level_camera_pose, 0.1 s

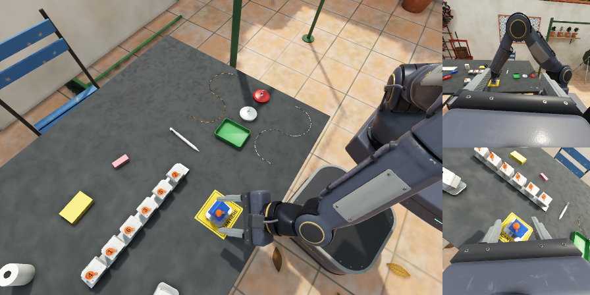R 15 586 131, -76 62 19, -5 -35 93, 64. L 504 277 26, -78 7 62, 63 4 78, 110. Camera 677, 1 88 48, 100 -2 0
R504647283424562519495465593064 L626569256422507562563504578110

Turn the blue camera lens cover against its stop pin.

R503647283424562519495465593064
